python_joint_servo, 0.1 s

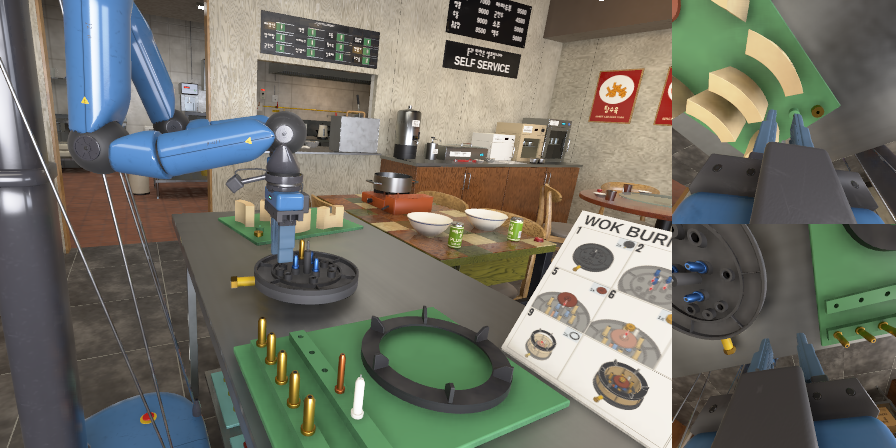R joints 24 -12 116 1 -104 -20, 336 -327 966, 1 1 -100, -6 -100 -1, 36. L joints 1 13 88 0 -101 -41, 514 221 962, 0 0 -100, -64 -77 0, 23. Torso joints 845. Base. Camera 92 -998 1226, 45 85 -27, 89 -45 7
right.servo_j([0.419, -0.208, 2.029, 0.010, -1.819, -0.355])
right.gripper.move(0.036)
left.servo_j([0.012, 0.220, 1.536, -0.002, -1.756, -0.711])
left.gripper.move(0.023)
torso.move(0.845)
base.move(0.000, 0.000, 0.000)

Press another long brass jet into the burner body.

right.servo_j([0.638, -0.219, 2.012, -0.002, -1.790, -0.603])
left.servo_j([0.011, 0.220, 1.537, -0.003, -1.757, -0.711])
